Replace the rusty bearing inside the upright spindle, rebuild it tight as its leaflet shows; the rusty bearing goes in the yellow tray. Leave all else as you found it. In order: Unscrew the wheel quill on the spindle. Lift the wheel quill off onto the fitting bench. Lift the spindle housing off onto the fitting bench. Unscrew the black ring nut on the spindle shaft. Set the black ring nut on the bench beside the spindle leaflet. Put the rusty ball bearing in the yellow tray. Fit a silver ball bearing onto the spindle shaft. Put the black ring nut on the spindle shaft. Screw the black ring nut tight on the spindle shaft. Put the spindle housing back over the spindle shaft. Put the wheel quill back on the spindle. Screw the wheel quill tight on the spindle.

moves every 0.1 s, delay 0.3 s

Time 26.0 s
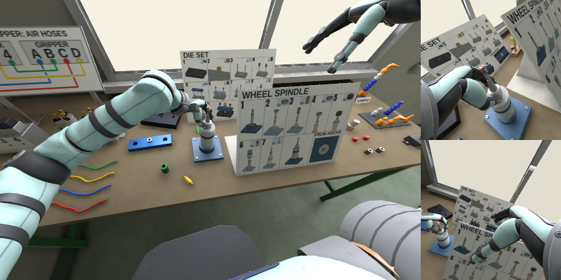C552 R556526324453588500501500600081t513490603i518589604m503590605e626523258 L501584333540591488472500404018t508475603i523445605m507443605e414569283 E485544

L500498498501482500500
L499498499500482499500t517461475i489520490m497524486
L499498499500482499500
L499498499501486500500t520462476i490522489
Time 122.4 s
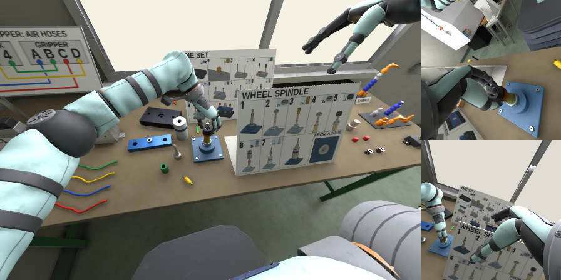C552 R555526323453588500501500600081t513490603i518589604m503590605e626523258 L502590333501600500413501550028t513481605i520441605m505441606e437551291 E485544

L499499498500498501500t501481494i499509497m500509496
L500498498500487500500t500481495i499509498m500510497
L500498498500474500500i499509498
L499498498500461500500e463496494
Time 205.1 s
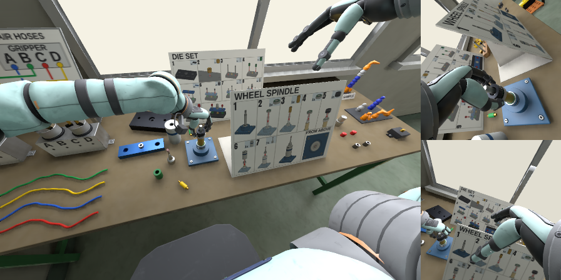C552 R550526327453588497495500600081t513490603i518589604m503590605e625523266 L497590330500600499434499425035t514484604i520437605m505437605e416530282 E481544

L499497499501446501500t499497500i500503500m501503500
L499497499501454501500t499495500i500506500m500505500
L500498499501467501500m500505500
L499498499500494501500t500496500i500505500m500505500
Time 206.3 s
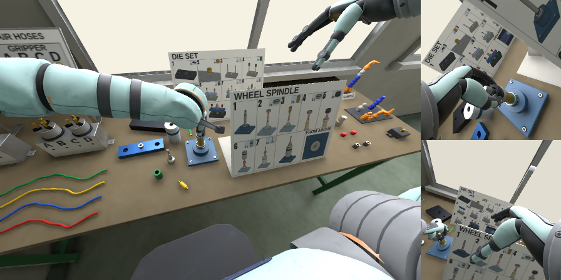C552 R550526327453588497495500600081t513490603i518589604m503590605e624523266 L497590330500600499465499406024t515479604i520442605m504442605e418529282 E481544

L499498500500555499500
L499498500499555499500
L500498499499554499500t499487497i498508499m500507498
L500498499500546499500t500496499i499503499m500503499
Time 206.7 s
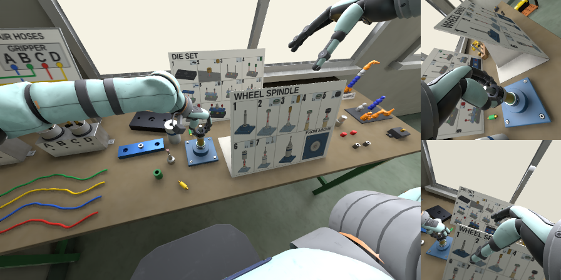C552 R550526327453588497495500600081t513490603i518589604m503590605e624523266 L497590330499600500407499463024t514479604i521442605m506442605e415544283 E481544

L500498498500533499500t500501500i500499500m500499500
L500498498500506500500t500501500m500499500
L499498498500479500500t500502500i500498500m500498500
L498498498500461500500t499502500i500498500m500497500e468491492
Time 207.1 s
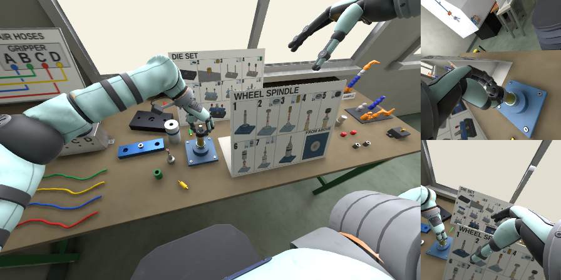C552 R550526327453588497495500600081t513490603i518589604m503590605e624523266 L497590330500600500406500534026t514479604i521441605m506441605e428550287 E481544

L499498499500450500500t500502500i500497500m500497500
L500498498500446500500
L500498498500445499500
L501498498500446499500t500502500
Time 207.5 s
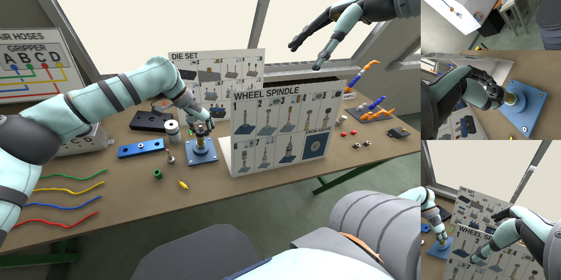C552 R550526326453588497495500600081t513490603i518589604m503590605e624523266 L497590330499600500400499498031t514482605i521439605m506438605e417546284 E481544

L501498498500447499500t499501500
L500498498501447500500t499501500i499500500
L499498499501446500500
L500497500501445500500
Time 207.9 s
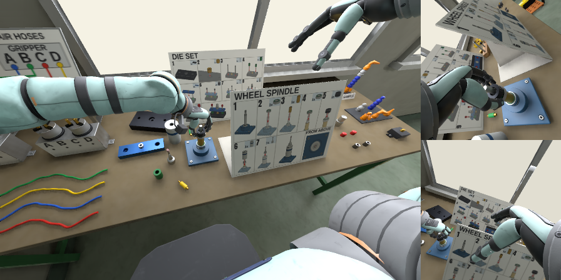C552 R550526327453588497495500600081t513490603i518589604m503590605e625523266 L497590330499600499433499426034t514483605i521437605m506437605e417528282 E481544

L500497499501445501500t500498500i500502500m500502500
L500498499501453502500t500495500i500505500m500505500
L499498499501464501500
L499498498501479501500t499500500i500505500m500505500
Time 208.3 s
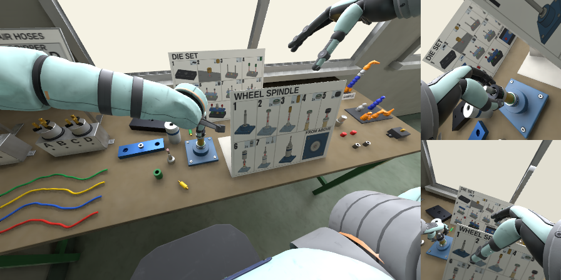C552 R550526327453588497495500600081t513490603i518589604m503590605e624523266 L497590330501600499509499400035t513484605i520437605m506437605e436516282 E481544

L498498499500492501500t500498500i500501500m500501500
L499498499t501490498i499503499m500504498
Lt502482495i499506498m499507497
L499498498501502500500t502480494i499508498m499508497
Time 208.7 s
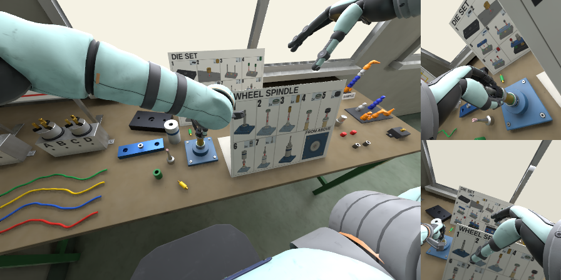C552 R549526327453588497495500600081t513490603i518589604m503590605e624523266 L496590330500600500551500414028t513482605i520442605m506441606e446513282 E481544

L499498499501512500500t502480494i499509498m499509497
L499498499500525500500
L499498499500539500500t501482495
L499498499500550500500t500482495
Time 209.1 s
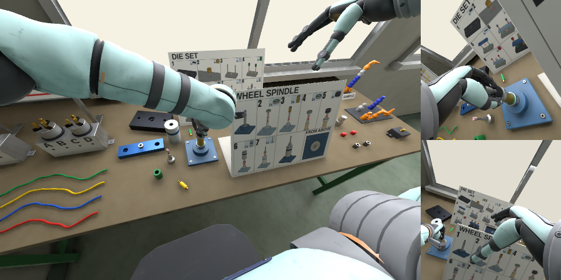C552 R549526327453588497495500600081t513490603i518589604m503590605e624523266 L497590330500600500548500412025t513479604i520442605m505442605e444513282 E481544

L499498499500554500500
L499498499500555499500
L499498499500555499500
L499498499500554499500
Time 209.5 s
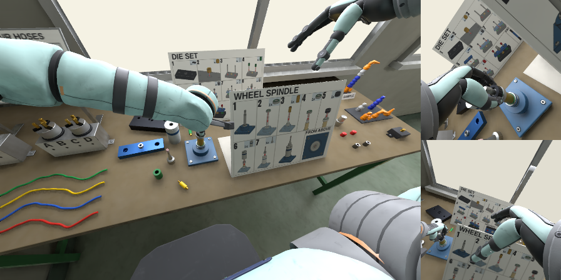C552 R549526327453588497495500600081t513490603i518589604m503590605e624523266 L497590330499600500488500401025t514479604i520442605m505442605e425522283 E481544

L499498499500553499500
L499498499500554499500
L499498499500555499500
L499498499499555499500t499485496i499508498m501508498
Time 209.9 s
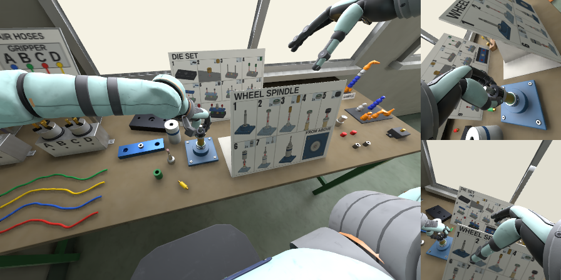C552 R550526327453588497495500600081t513490603i518589604m503590605e624523266 L497590330499600500419499441025t514479604i520442605m505442605e414536282 E481544

L500498499499548499500t499494499i500504499m500503499
L500498499500537499500t500501500i500501500m500501500
L500498498500512500500t500501500i500499500m499499500e515509503
L500498498500484500500t500502500i500498500m500498500
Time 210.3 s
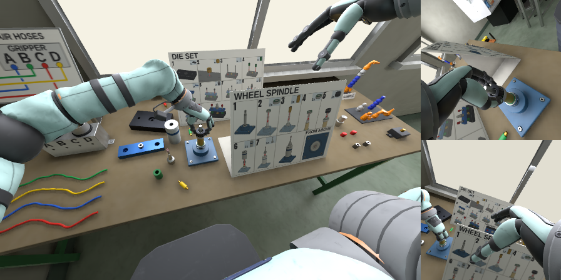C552 R550526327453588497495500600081t513490603i518589604m503590605e624523266 L497590330500600500402500518025t514479604i520442605m505441605e425549286 E481544

L499498499500464500500t500502500i500497500m500497500
L498499498500452500500t500503500i500496500m500497500
L499498498501446500500
L501498498501445500500
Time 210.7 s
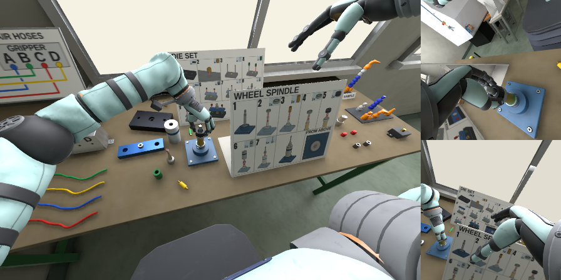C552 R550525326453588497495500600081t513490603i518589604m503590605e624523266 L497589330500600500402500520029t514482605i521440605m505440605e422550285 E481544

L501498498500446499500t499501500i499500500
L500498498500446499500
L500498498501445500500m501500500
L500498499501445500500t499500500
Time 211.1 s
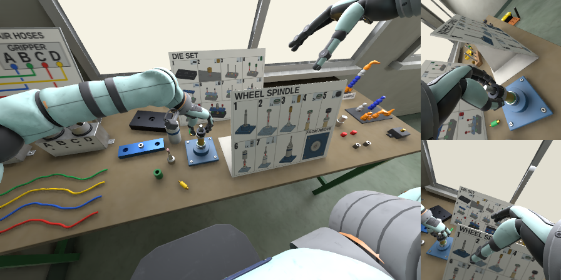C552 R550525326453588497495500600081t513490603i518589604m503590605e625523266 L497590330499600500418499443035t514484605i520437605m505438606e414537282 E481544

L500498499501445500500
L499498499501445501500t499498500i500502500m500502500
L499498499501452501500t500494500i500505500m500506500
L500498499500463501500
